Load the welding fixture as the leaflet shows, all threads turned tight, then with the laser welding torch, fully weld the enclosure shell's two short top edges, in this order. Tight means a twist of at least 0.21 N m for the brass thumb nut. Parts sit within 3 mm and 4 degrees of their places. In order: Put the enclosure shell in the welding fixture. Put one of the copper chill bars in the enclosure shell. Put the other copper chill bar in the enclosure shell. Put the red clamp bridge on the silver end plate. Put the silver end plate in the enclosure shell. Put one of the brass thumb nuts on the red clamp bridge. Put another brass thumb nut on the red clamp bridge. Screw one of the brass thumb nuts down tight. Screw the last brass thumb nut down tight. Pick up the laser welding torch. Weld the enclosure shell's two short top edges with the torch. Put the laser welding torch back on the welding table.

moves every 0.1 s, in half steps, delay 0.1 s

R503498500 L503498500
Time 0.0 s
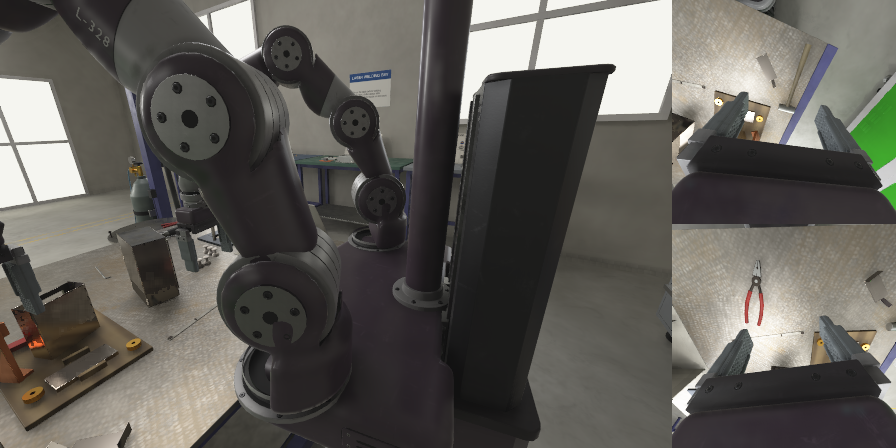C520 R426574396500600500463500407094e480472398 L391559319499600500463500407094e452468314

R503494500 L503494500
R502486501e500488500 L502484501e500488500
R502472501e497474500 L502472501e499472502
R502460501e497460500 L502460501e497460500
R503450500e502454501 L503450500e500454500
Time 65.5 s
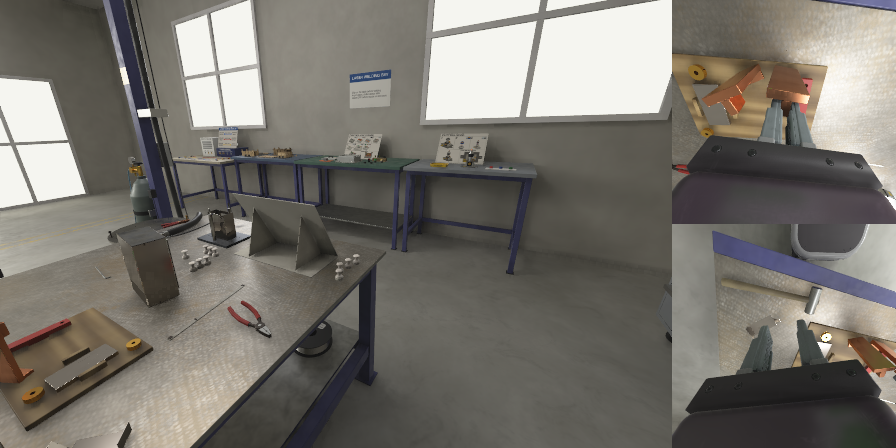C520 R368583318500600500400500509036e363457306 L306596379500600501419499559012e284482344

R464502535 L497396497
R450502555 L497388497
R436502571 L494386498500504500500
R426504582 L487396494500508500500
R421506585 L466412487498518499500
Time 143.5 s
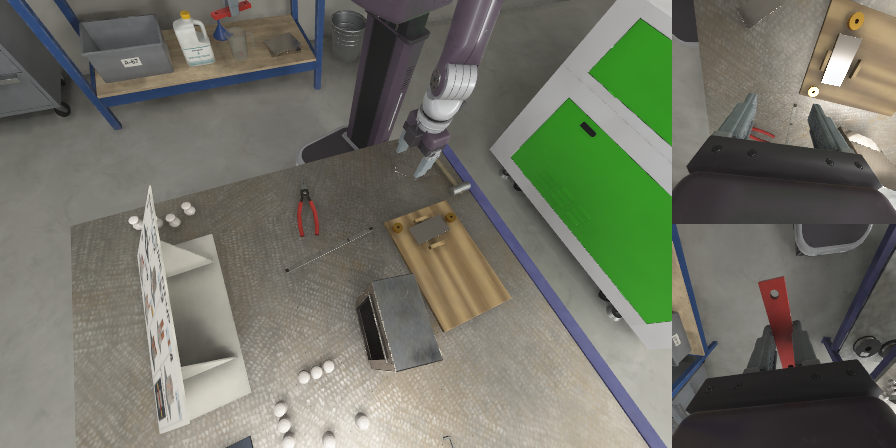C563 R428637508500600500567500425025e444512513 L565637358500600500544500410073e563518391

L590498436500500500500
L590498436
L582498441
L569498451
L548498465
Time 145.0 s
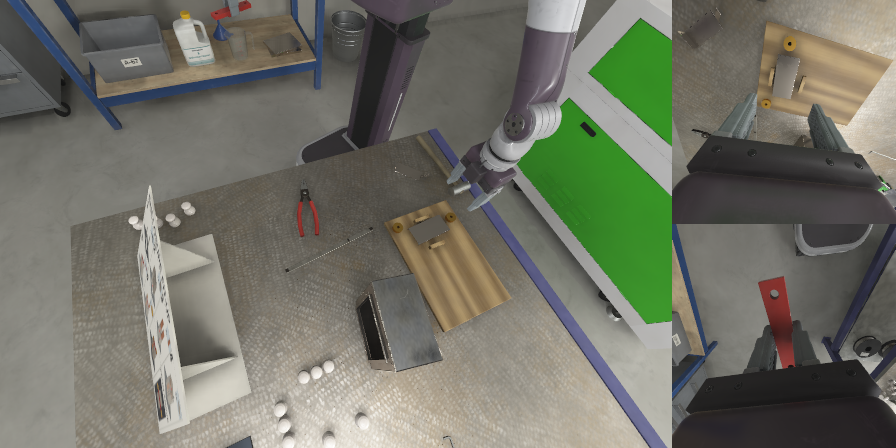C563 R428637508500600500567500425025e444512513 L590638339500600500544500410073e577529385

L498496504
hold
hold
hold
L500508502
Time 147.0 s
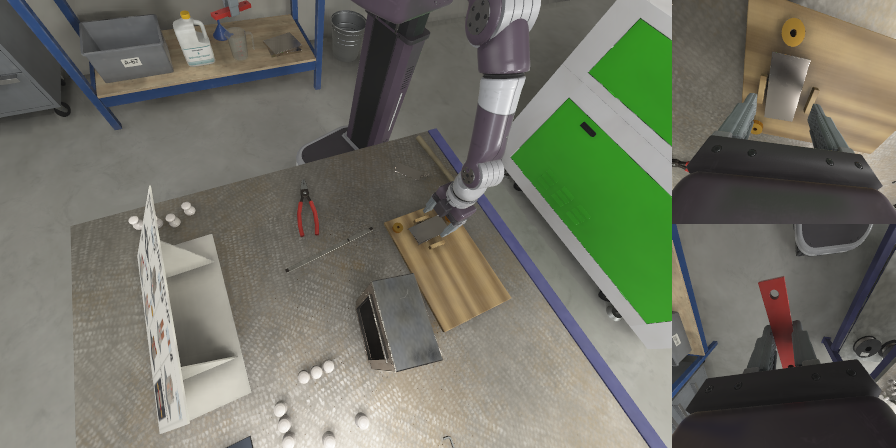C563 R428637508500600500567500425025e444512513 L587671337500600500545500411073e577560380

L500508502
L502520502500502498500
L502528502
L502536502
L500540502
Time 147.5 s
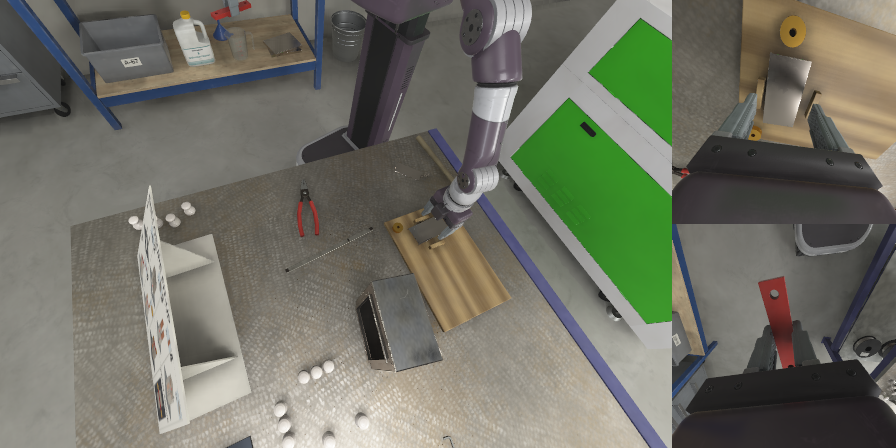C563 R428637508500600500567500425025e444512513 L587677337501600500544500410073e576566381

L500538502
L500530502498500500500
L502520502
L502520504
hold
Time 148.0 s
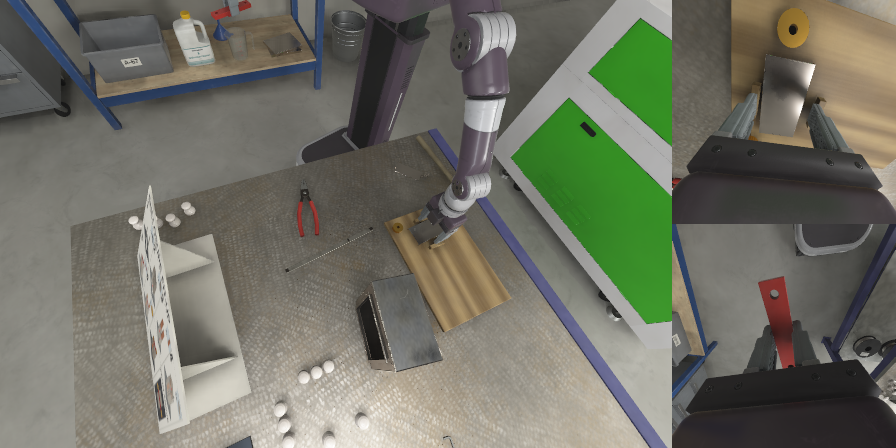C563 R428637508500600500567500425025e444512513 L587682337500600499544499410073e576573382

L500520506500500500460
L500520506500500500460
L502520500498500498460
L502520504500500498467
hold
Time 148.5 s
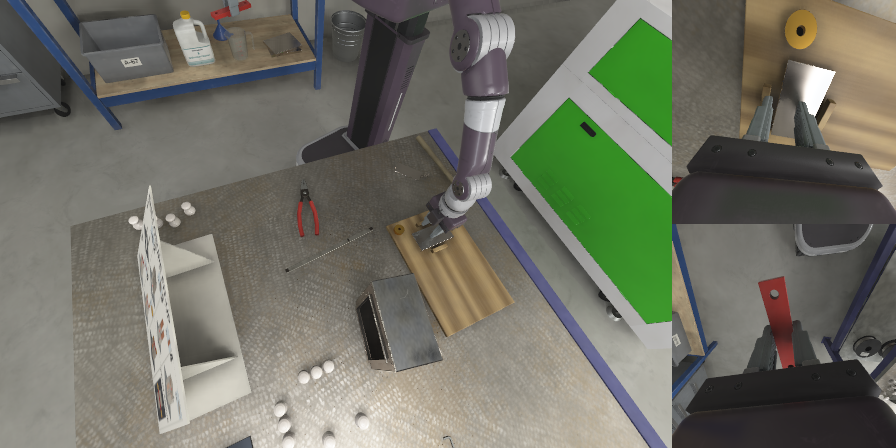C563 R428637508500600500567500425025e444512513 L587682337500600501544501410033e576574382

hold
hold
hold
hold
hold
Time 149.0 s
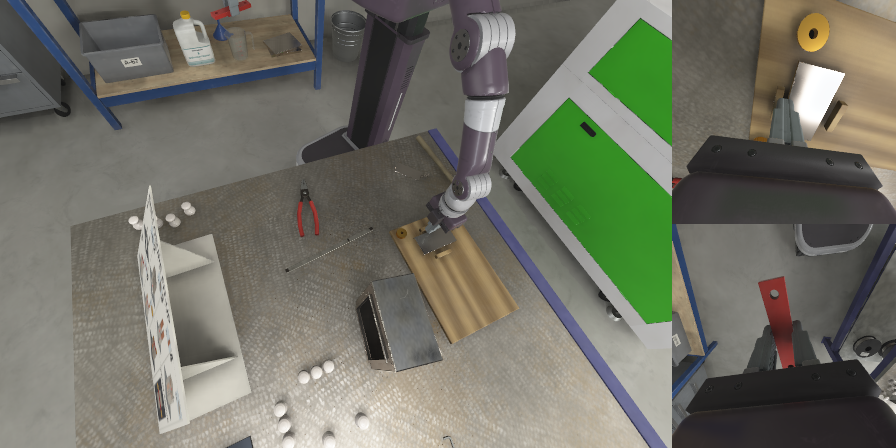C563 R428637508500600500567500425025e444512513 L587682337500600500544500410000e576573382

L500516506
L500508506500500500540
L500490506500500500540
L500470506500500500540
R500498502 L500448502500500498540
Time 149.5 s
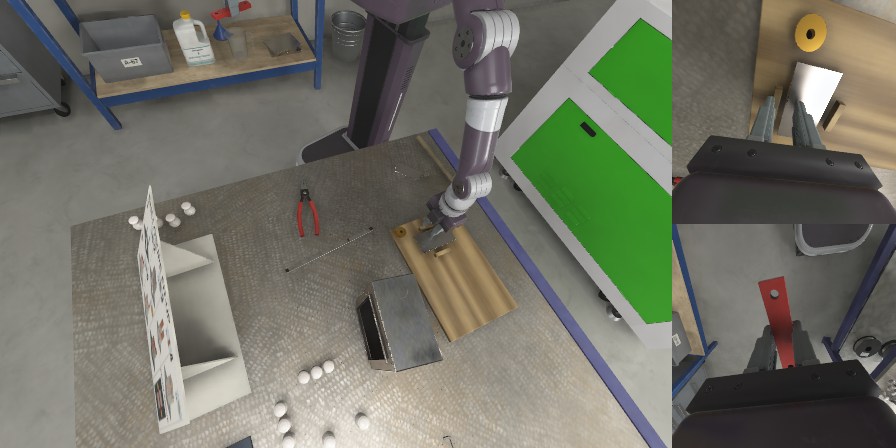C563 R428637507500600500567500425025e444512513 L587680337500600500544500410040e577569381

L500440504500500500533
L500450502500500500500
L502468502
L502484502
hold
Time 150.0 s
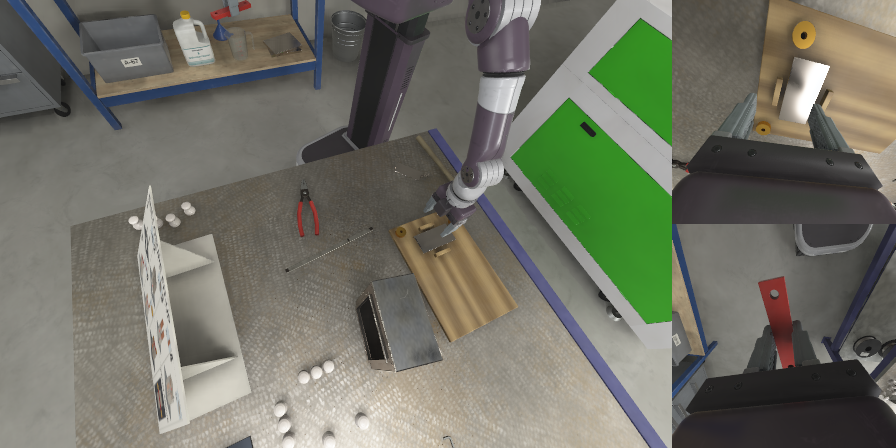C563 R428637508500600500567500425025e444512513 L587670337501600499544499410073e577559380

hold
hold
hold
L502500496500502500500
L507502486
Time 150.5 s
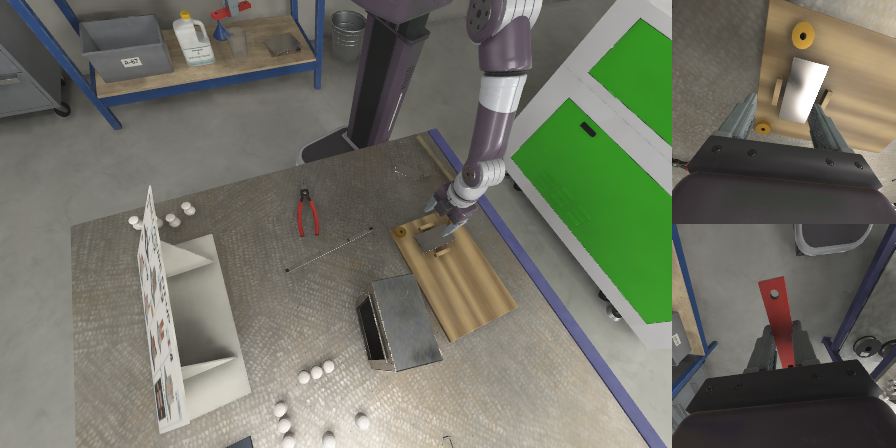C563 R428637508500600500567500425025e444512513 L588670337500600500544500410073e577559380

L511502479500504500500
L514504477500506502500
L512502477
L509502483498504500500
L505500490
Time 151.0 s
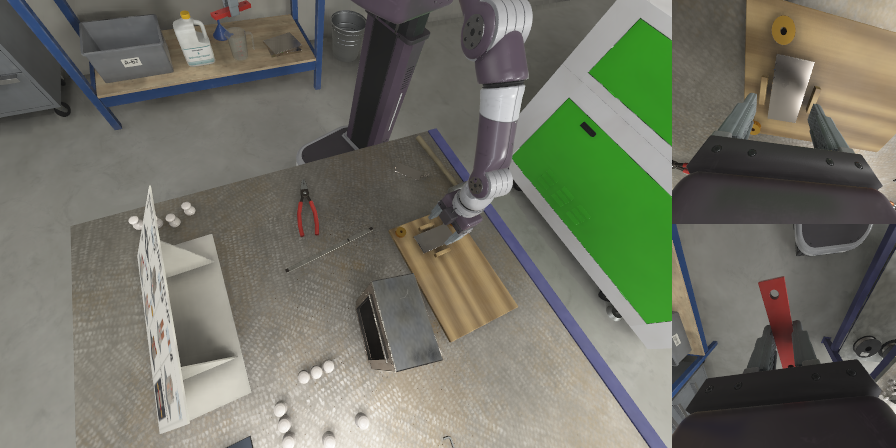C563 R428637508500600500567500425025e444512513 L590671331500600500541500409073e578566380

hold
hold
hold
hold
L500502502
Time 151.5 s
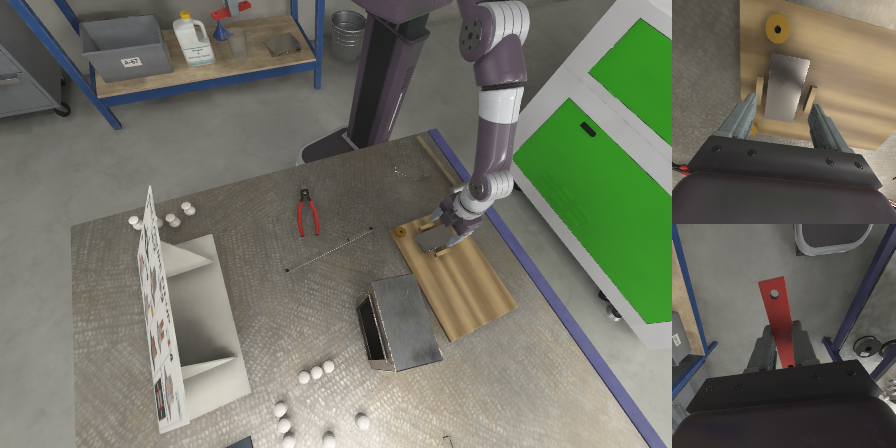C563 R428637508500600500567500425025e444512513 L590671330500600500540500408073e578567380

L500508502
L500518502
L500526502
L500534502
L502538502
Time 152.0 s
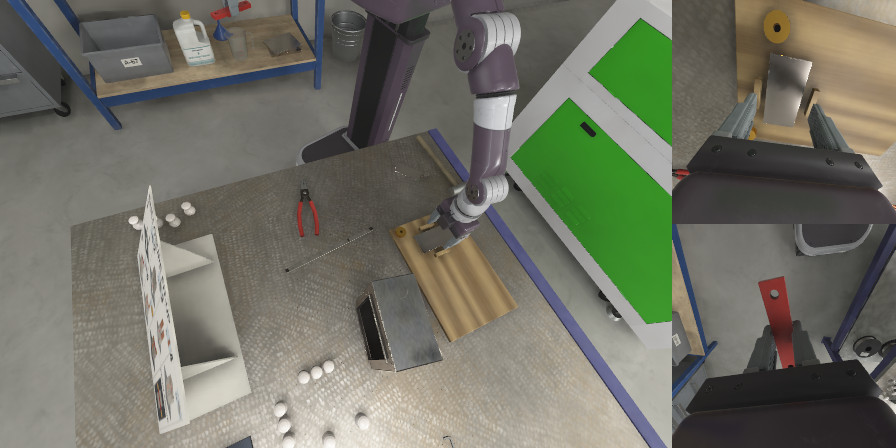C563 R428637508500600500567500425025e444512513 L590677330500600500540500408073e577574381

L502538502
L500530502
L500520502
L500520504
hold
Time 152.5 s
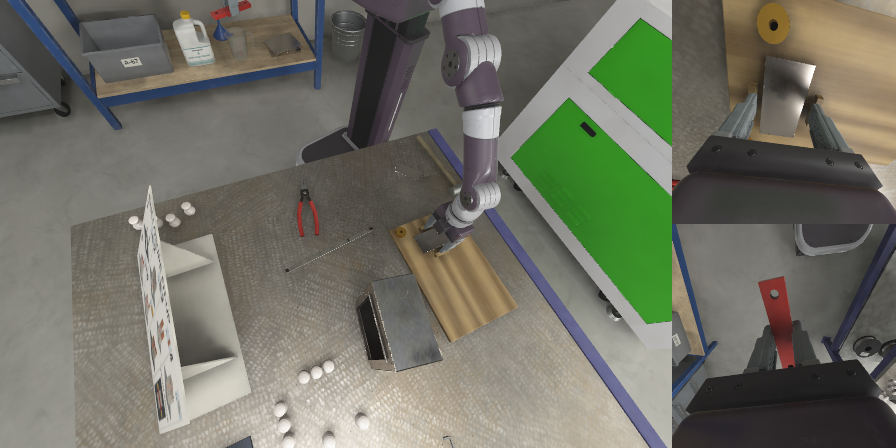C563 R428637508500600500567500425025e444512513 L591682330500600499540499408073e577584384

L498520506502498500460
L498520506502498500460
L498520506502498500460
L497520512502500500460
L497520514504500502468
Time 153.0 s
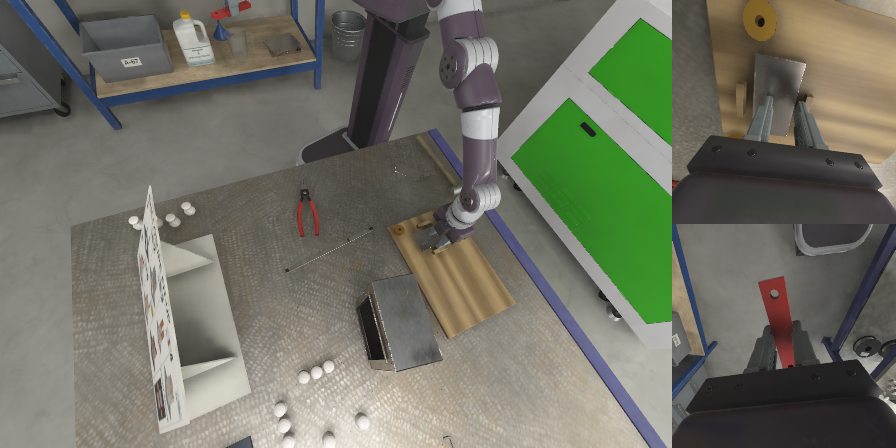C563 R428637508500600500567500425025e444512513 L591682328501600498541497409003e576584384

hold
hold
L497520516
hold
hold
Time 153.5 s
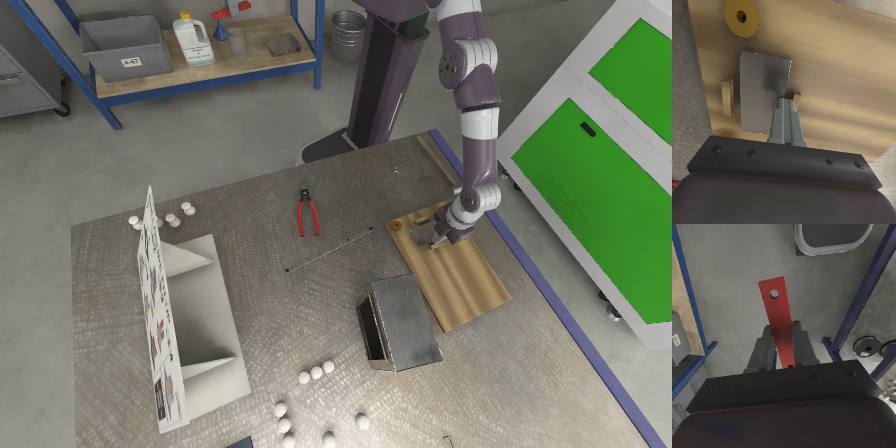C563 R428637508500600500567500425025e444512513 L591682328500600498540498409000e577585384

L497516516
L497508516504500500540
L497490516504500500540
L499470508504500502540
L500446502502500502533
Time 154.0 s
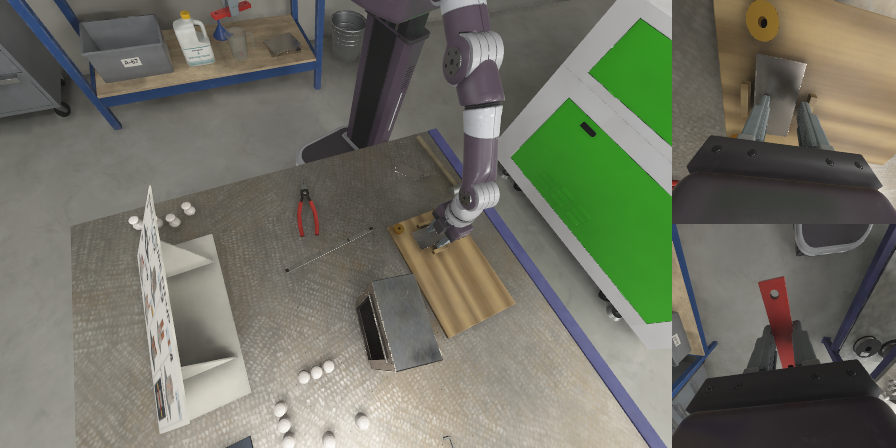C563 R428637508500600500567500425025e444512513 L591680330500600500540500409056e577578382

L500438504
L500448506
L500466504
L500484504
L500492502
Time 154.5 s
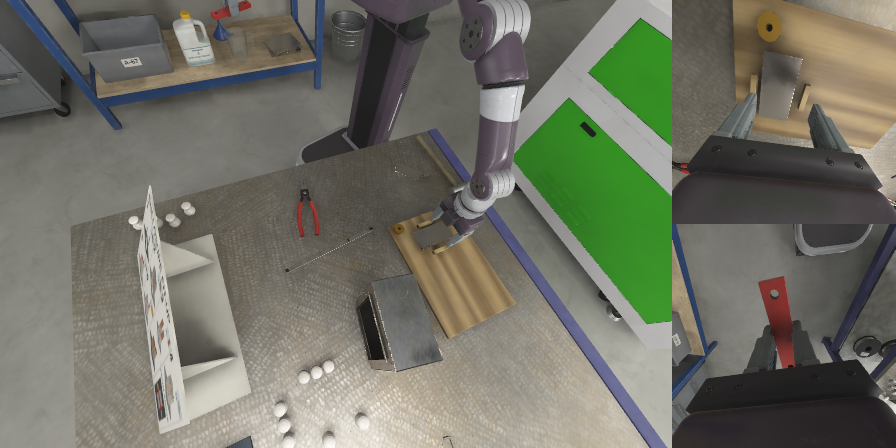C563 R428637508500600500567500425025e444512513 L590670330500600500540500409073e578566380

hold
hold
hold
L500502506
L497510510
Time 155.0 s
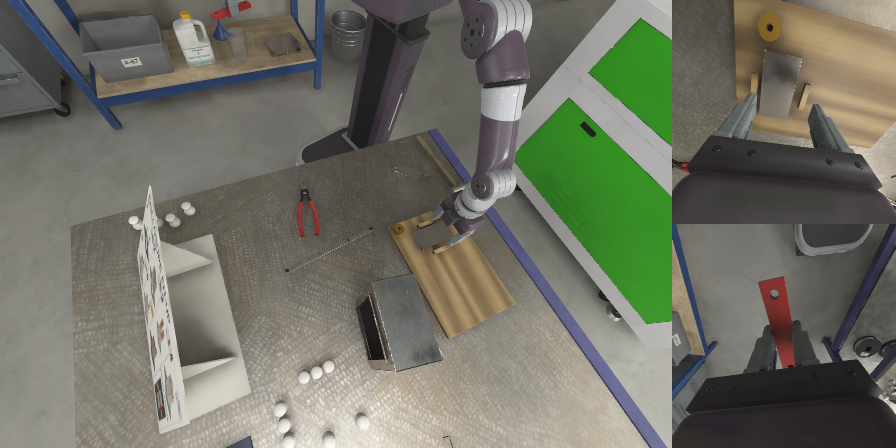C563 R428637508500600500567500425025e444512513 L590670330500600500540500409073e578566380

L495522514
L495530516
L497538512
L497542508
L500540504
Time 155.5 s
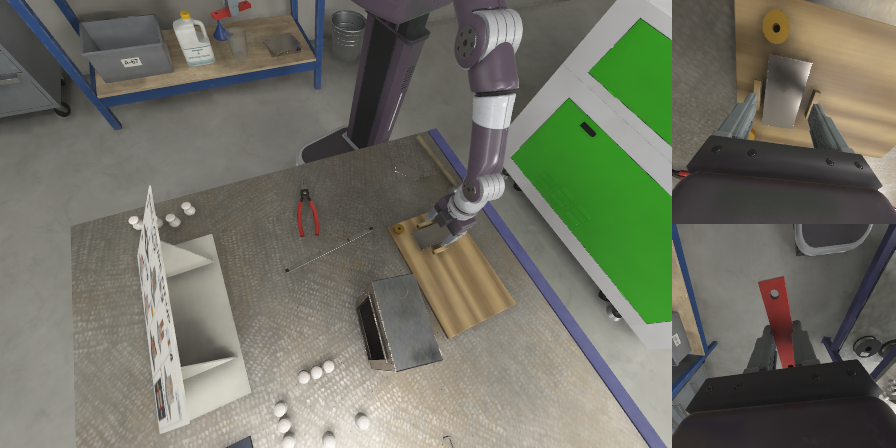C563 R428637508500600500567500425025e444512513 L589679333500600501540501409073e577573381

L500534502
L500524502
L500520504
hold
L500520504502500500460
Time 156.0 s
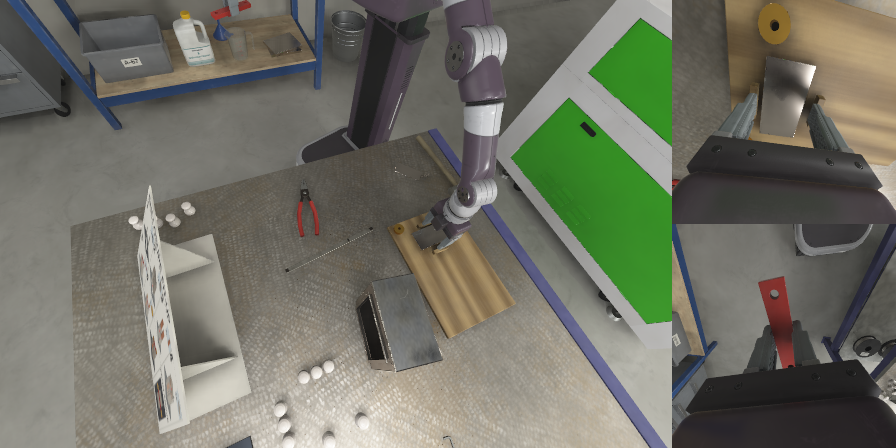C563 R428637508500600500567500425025e444512513 L589682332500600499540499409073e577579383

L500520504502500500460
L500520506502500500460
L500512506500500500464
hold
L502498500500500500509
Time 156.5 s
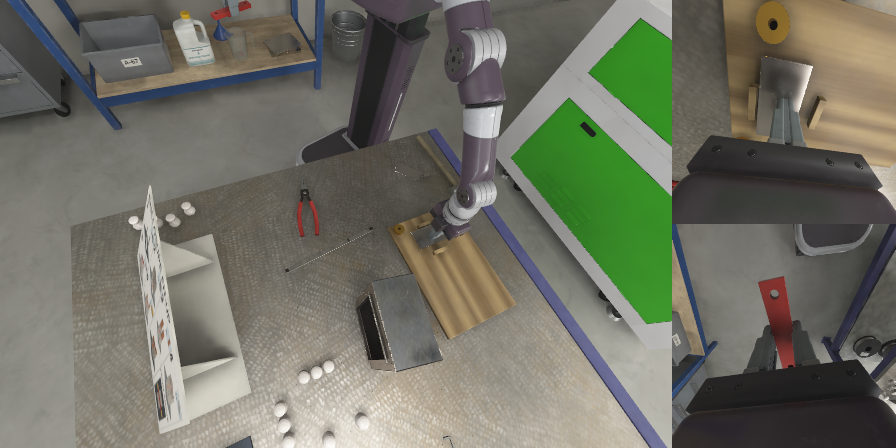C563 R428637508500600500567500425025e444512513 L590683332500600499540499409000e577580383

L502498498
hold
hold
hold
L500494502
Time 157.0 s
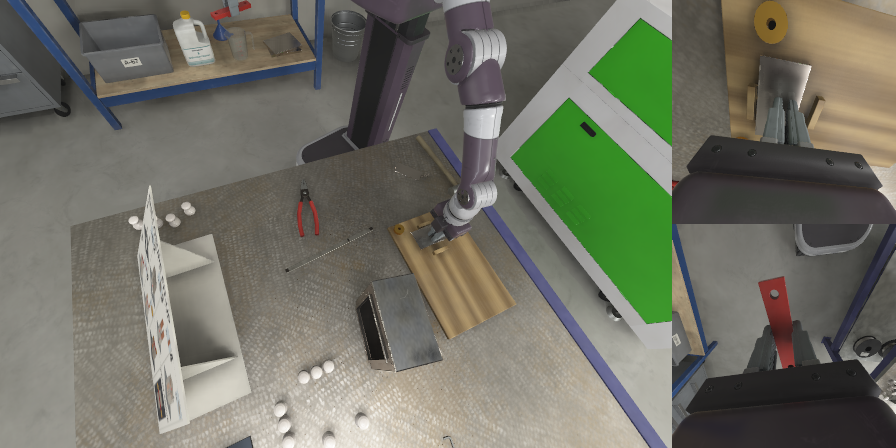C563 R428637508500600500567500425025e444512513 L590683332500600499540499408008e577580383

L502488504500500500540
L511476509500500500540
L523466516500500500540
L532462524500500500529
L538464527
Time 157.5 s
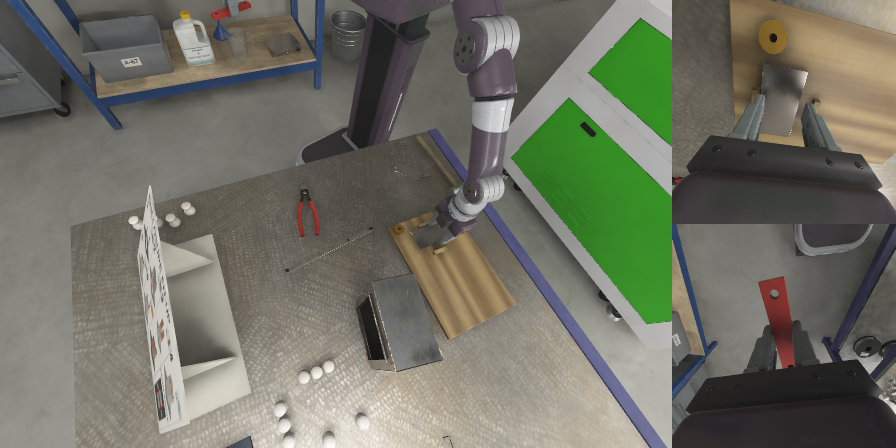C563 R428637508500600500567500425025e444512513 L594677334500600499540499409073e580571382

L534472524
L525480520
L513488511
hold
hold
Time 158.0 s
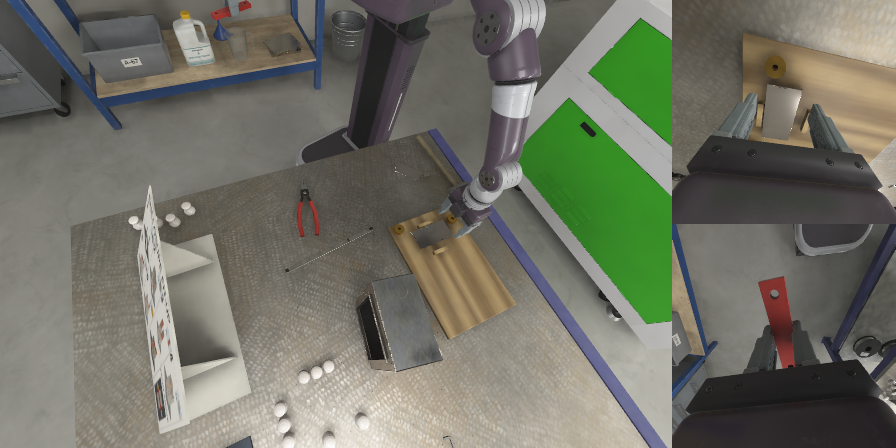C563 R428637508500600500567500425025e444512513 L599673338500600499540499408073e584565383

hold
hold
L500502504
L500508504
L500516502
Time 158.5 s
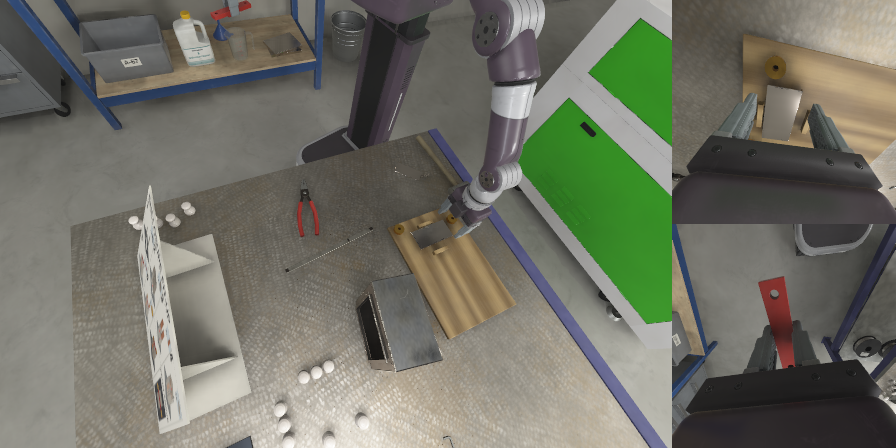C563 R428637508500600500567500425025e444512513 L599674338500600500540500409073e584566383

L500524502
L500532502500498500500
L502532502
L502530502500500500500
L500522502
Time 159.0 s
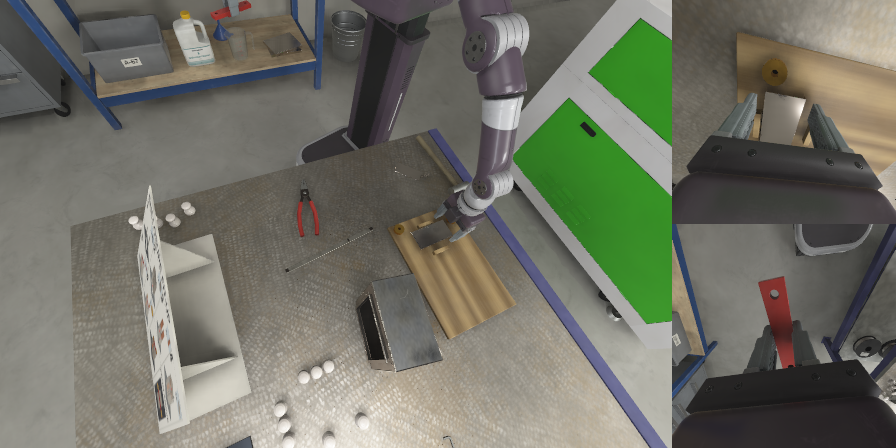C563 R428637508500600500567500425025e444512513 L599681338500600500541500409073e583573384

L500516502
L500508500
hold
hold
L502498502500500500460
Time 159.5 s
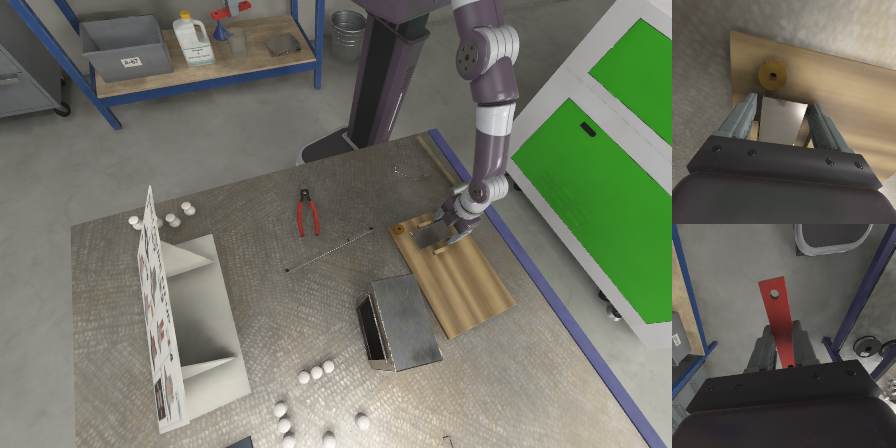C563 R428637508500600500567500425025e444512513 L599685338500600500541500409073e583579385

L502498502500500500460
L500498502500500500460
L500496502500500500490
L500496502500500500490
L500496502498500500490
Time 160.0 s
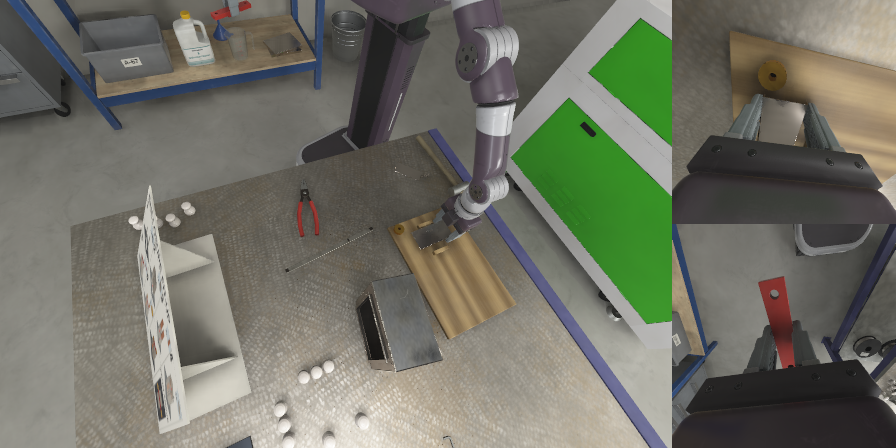C563 R428637508500600500567500425025e444512513 L599685338500600501541501409058e583579385

hold
hold
hold
hold
hold
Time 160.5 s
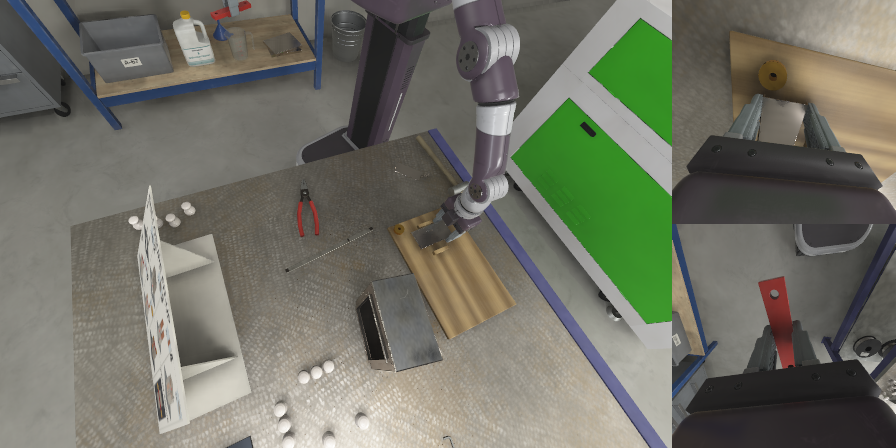C563 R428637508500600500567500425025e444512513 L599685338500600500541500409058e583578385

L500488502
L500474504
L491456507500502500500
L477444513502506500500
L454442523502510500500
